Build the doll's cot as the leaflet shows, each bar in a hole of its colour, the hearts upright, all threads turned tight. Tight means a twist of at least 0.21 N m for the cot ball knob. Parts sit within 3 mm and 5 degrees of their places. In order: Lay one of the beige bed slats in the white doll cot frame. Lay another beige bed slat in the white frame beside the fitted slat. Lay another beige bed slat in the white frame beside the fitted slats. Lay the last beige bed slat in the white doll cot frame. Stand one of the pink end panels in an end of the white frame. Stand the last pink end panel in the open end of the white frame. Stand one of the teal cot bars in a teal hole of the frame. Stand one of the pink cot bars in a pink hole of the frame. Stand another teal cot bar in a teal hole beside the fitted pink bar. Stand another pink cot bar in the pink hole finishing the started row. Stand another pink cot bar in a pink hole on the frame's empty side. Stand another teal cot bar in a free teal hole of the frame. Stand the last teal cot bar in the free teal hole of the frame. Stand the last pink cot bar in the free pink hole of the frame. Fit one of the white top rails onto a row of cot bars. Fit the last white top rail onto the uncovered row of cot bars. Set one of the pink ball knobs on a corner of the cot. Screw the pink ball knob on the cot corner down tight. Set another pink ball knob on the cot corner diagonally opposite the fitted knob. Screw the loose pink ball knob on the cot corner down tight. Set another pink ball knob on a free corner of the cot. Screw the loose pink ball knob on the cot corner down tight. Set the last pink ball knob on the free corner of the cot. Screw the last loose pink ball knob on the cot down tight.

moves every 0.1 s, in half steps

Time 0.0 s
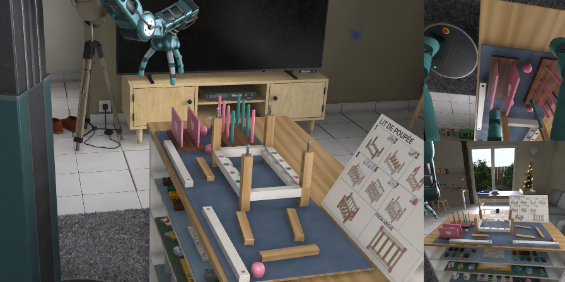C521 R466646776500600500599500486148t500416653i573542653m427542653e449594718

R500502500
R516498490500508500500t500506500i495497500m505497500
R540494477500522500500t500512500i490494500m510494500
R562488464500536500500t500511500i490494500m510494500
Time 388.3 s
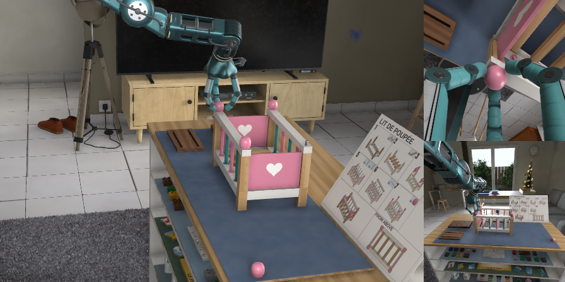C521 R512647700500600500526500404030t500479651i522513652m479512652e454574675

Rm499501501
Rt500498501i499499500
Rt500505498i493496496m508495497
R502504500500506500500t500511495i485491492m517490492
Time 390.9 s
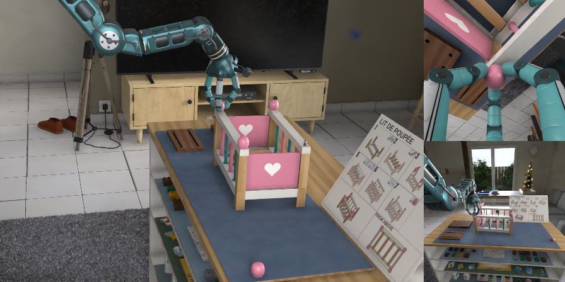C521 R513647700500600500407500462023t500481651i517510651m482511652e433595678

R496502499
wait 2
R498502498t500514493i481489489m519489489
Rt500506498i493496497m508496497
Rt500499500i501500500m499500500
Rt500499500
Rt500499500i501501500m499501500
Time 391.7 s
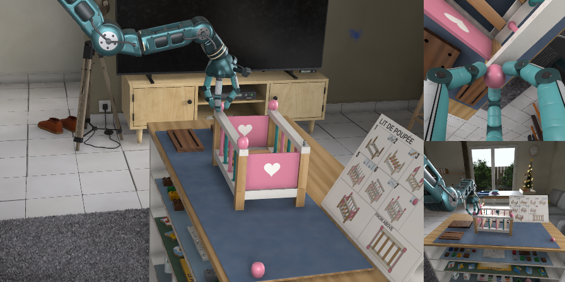C521 R513647700500600500407500463027t500479652i519511652m480511652e432596678

Rt500499500i502501500m498501500
Rt500497500i503501500m497502500
Rt500497499
Rm499501500
Rt500498500i502501500
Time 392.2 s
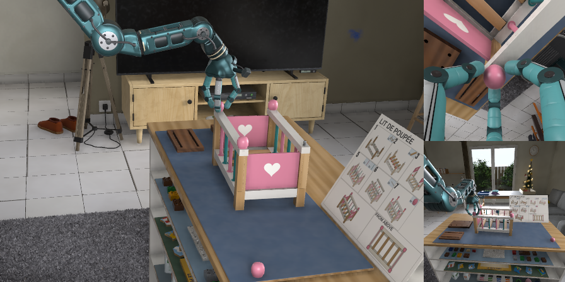C521 R513647700500600500407500463034t500476651i522512652m477513652e432596678

R500500500t500498501m499500500
R500484500503500493500t500498501
R497464503503500487500
R482450512501494494500
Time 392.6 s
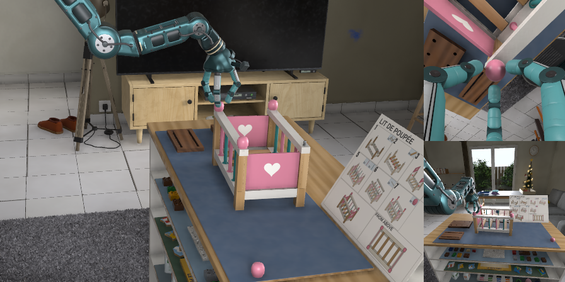C521 R512642700505600501407505463036t500474652i523513652m477513652e430597678

R466448524497488507500
R467458526498486511500
R472474522497488507500
R484488512498492502500
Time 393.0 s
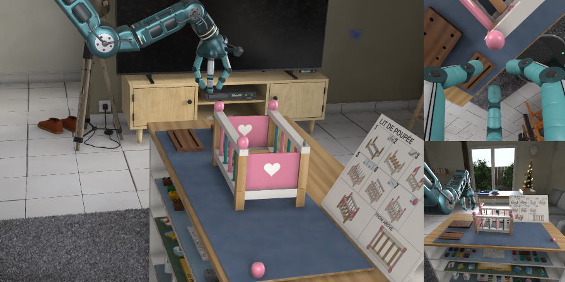C521 R505634705500600500411500455037t500474652i523513652m477513652e429598680

hold
hold
hold
R500502500
hold
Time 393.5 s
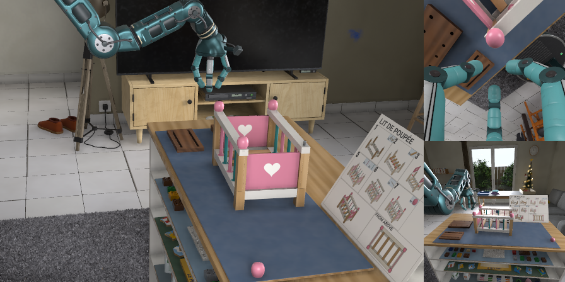C521 R505633705500600500411500454037t500474652i523513652m477513652e429598680

B500500498
B500500491
B499500480
B499500468
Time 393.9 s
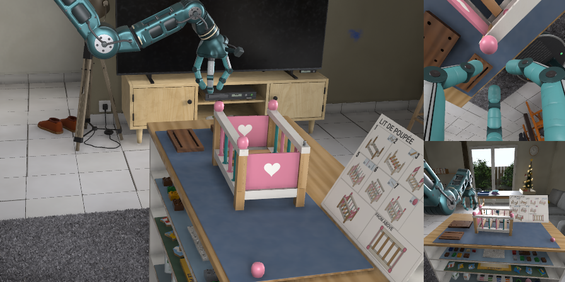C521 R506633699500600500410500457037t500474652i523513652m477513652e429598678

R501502496 B498500457
B498500448
B498500440
B498500433
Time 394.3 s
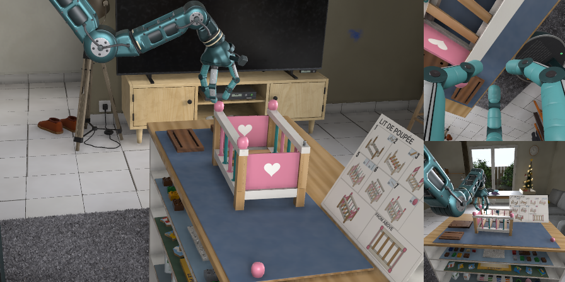C521 R510633675500600500404500473037t500474652i523513652m477513652e430598667

B497500428
R500502498 B497500425
B497500422
B497500421
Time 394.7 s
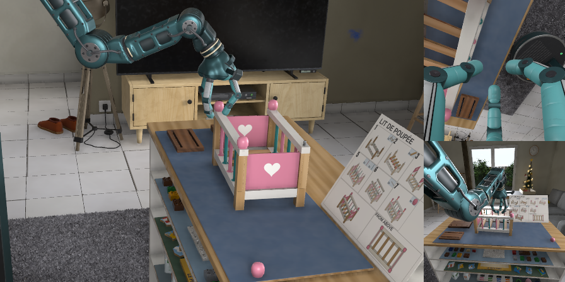C521 R508633645500600500400500493037t500474652i523513652m477513652e429598652

B497500422
B498500425
B498500430
B498500435
